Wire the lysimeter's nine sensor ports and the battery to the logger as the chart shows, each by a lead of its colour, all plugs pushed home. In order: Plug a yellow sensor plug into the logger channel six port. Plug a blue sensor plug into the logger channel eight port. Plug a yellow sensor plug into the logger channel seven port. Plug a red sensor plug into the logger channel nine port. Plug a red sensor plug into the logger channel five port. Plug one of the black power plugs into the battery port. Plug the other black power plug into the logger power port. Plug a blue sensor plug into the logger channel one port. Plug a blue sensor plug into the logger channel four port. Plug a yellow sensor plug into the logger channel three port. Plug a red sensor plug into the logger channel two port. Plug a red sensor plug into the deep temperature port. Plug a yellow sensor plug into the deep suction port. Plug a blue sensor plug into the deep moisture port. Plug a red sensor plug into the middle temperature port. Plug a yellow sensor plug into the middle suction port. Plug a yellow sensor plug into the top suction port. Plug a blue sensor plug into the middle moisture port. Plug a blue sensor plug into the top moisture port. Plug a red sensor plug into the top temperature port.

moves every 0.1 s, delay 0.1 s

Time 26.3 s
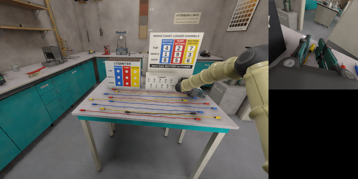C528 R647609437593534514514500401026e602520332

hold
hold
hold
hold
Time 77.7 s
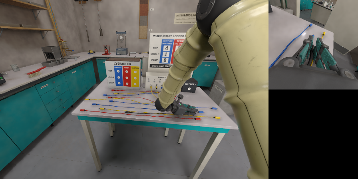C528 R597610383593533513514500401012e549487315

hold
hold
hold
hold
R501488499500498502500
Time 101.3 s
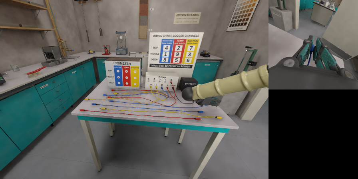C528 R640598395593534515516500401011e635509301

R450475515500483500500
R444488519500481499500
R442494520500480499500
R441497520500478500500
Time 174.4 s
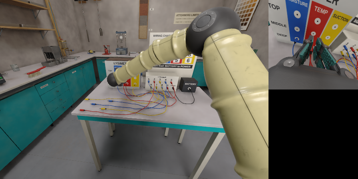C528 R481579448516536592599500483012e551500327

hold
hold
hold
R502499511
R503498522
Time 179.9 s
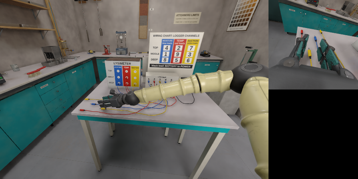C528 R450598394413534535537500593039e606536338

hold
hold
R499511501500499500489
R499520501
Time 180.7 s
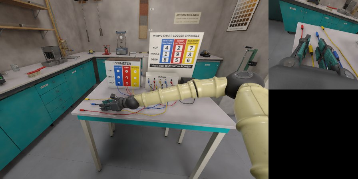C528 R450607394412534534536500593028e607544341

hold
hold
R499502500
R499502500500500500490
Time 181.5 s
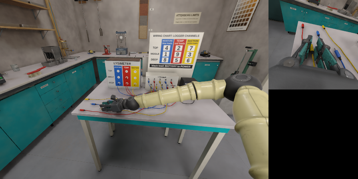C528 R450608395412534533535500594015e607547342

hold
R499502499499500499500
hold
hold
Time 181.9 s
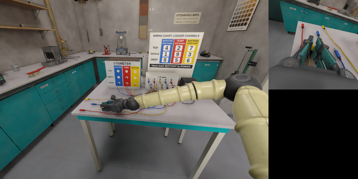C528 R450608394412534533535500594012e607547342

hold
hold
hold
R500484498500502500500
R502465499499505500500
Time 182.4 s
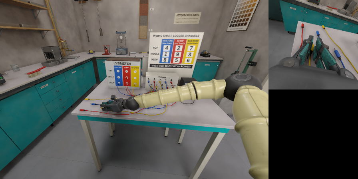C528 R450608395412534533535500594012e607546342

R511452509499514499500
R521453521500523499500
R531463533500530498500
R538474542499534498500
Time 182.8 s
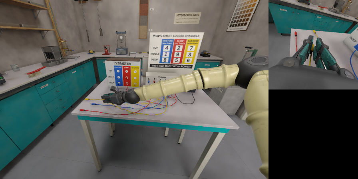C528 R455591398420534549552501585012e605526334

R540480545499535499500
R540482544499536499500e461454482
R541482543499537498500e451455482
R541481543500537498500e449463485
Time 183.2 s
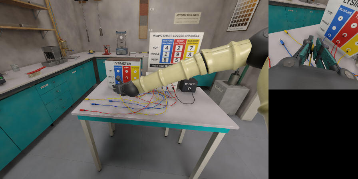C528 R471581416453536580587502550012e594505325

R544487544500535498500
R547495545499532498500
R542504539499524499500
R534510531500514499500
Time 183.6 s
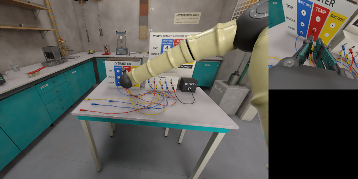C528 R490576435497538592600501503012e577495322

R522511522501507499500
R510509514
R501505507
hold
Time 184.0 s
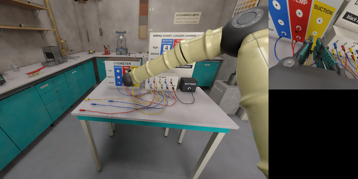C528 R500580445510538592599500489012e575500326

hold
hold
hold
R502500511
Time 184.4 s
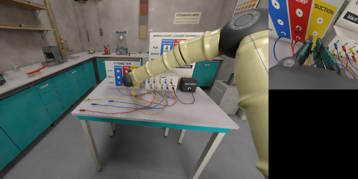C528 R500580446510538592599500489012e575500326

R504499522
R505500527e496508507
R504499524
R502498518
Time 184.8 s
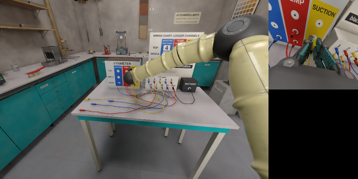C528 R502580455510538592599500489012e574503329

R501499513
R501500509
R500499506
R500499505
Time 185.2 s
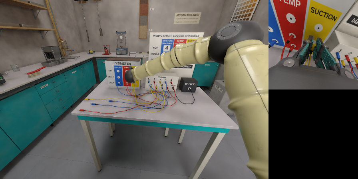C528 R503580461510538592599500489012e573505331

R500500504
R500500503
hold
hold
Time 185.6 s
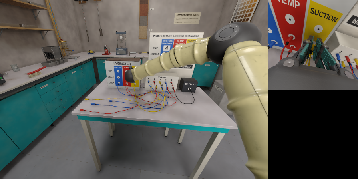C528 R503580462510538592599500489012e572506332

hold
R501500506
R502500510501500500500
R503500513503500500500
R503501513504500500500
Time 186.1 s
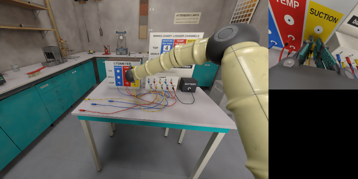C528 R503580463510538592599500489012e572507332

R503501511505500500500
R502501508505500500500
R502500509505500499500
R502500508
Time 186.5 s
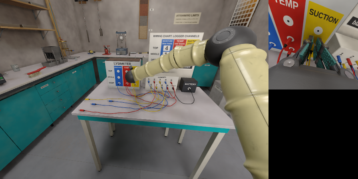C528 R503580465510535593599500489012e572508333

R501500504501500500500
R499499500500500500500
R499499499
hold
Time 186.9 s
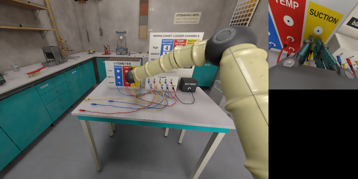C528 R503580464510534593599500489012e572508333

hold
R499499499500500501511
hold
R500499499500499500500
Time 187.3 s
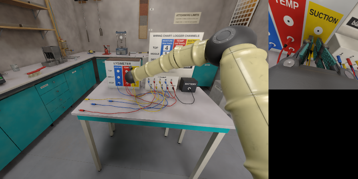C528 R503580464510534593599500489018e572508333

hold
R500493494
R497481484500499500500
R486477476500494500500e506479483
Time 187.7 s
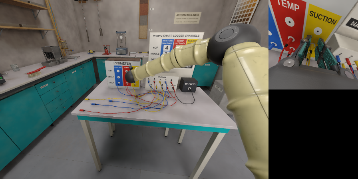C528 R503578462510534594599500490023e573507332

R468485472500487500503
R452498473499482500505
R444505477499479500500
R440507480500476500503
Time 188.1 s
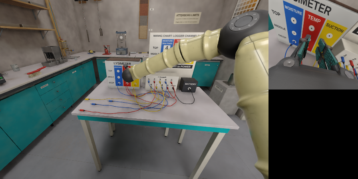C528 R487573451490534593599500510028e575501327

R438509481500473500500e504515511
R438509480500472501503e504518513
R438509479500471501500e504523516
R439508479499471500503e502527518
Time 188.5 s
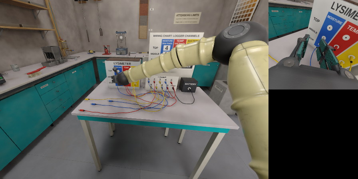C528 R461576442456534583588500547034e576506331

R439509480499471500500e498531520
R438509479500472501503e492534522
R439511478500473501500
R442518479500475501500
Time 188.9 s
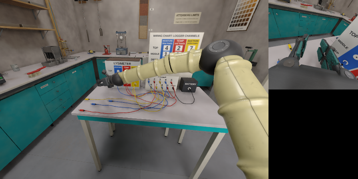C528 R434580433427535559563500578040e573517338

R448527480500477501500
R457533482500481501500
R467534486500487501500
R478528491500492501500
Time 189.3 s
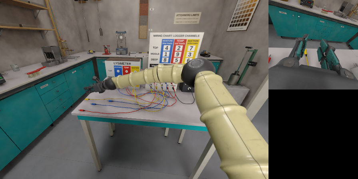C528 R414591425413535534536500593040e564533347

R487519498
R494510501500499500500
R498505501
hold
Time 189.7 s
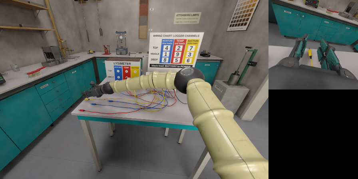C528 R409599424411534530532500595040e560543351

hold
hold
hold
R499510501500499500487
R499519502
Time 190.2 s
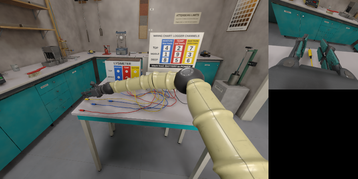C528 R409599424411534530532500595040e560543351

R499521502500499500500
R500516501500499500500
R500510499
R500506499
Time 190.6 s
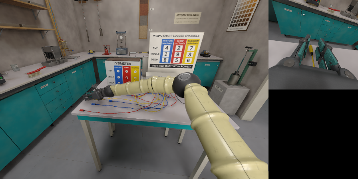C528 R409607425410534528530500595027e559550353

R500502500
hold
hold
R500501500500500500490
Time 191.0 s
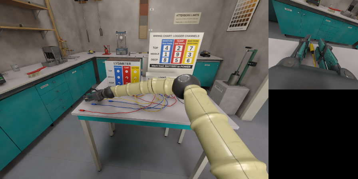C528 R409608425410534528530500595027e560551353

R500501500500500500490
R500501500500500500490
R499501500500500500491
R499501500500500500491
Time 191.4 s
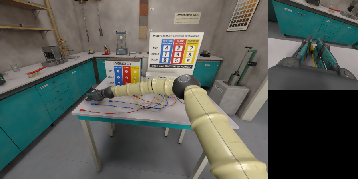C528 R409608425410534528530500595017e560552354

R499501500500500500492
R500501500500500500494
R500501500500500500494
R500501500500500499494
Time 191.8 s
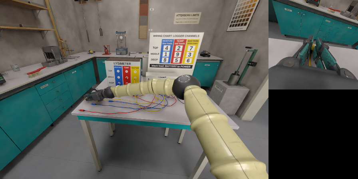C528 R409608425410534528530500595012e560552354

hold
hold
hold
R500484499
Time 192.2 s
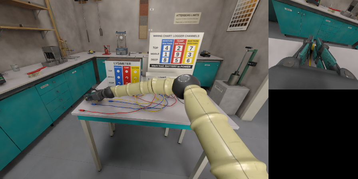C528 R408608425410534528530500595012e560552353

R501465497500501500500
R507447497500508500500
R516442499500515499500
R532450503500521499500
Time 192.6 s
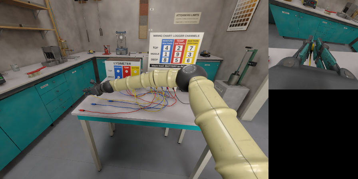C528 R411592424413534535538500593012e561540350

R547461506500524500500e518441470
R558471509500527500500e518446468
R562477510499529499500
R563480510499530499500
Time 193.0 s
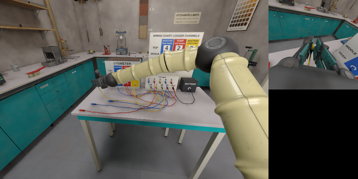C528 R431575427431534564568501573012e568515338

R564480510500531499500
R565481511500532499500
R564480510499531498500e487461467
R563480509499530498500e486465469
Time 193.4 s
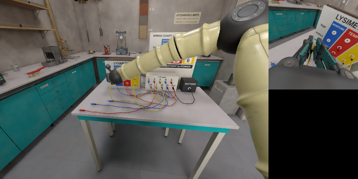C528 R459567431465534587593501537012e570497324

R564481509500528499500e490474475
R563488515500526499500e495486485
R560497520500522499500e498496495
R549506523500515499500e503503504
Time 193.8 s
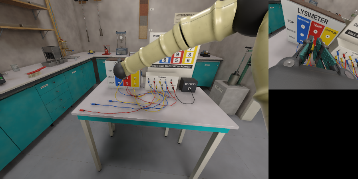C528 R486560436501535594600500499012e568486314

R537511522500508500500e507508509
R521511519
R508508513500501500500
R501505506
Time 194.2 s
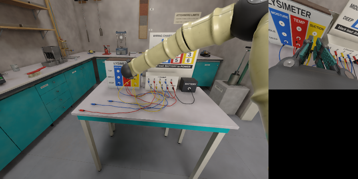C528 R500564444510535593599500489012e570489316

R500502502
hold
hold
hold
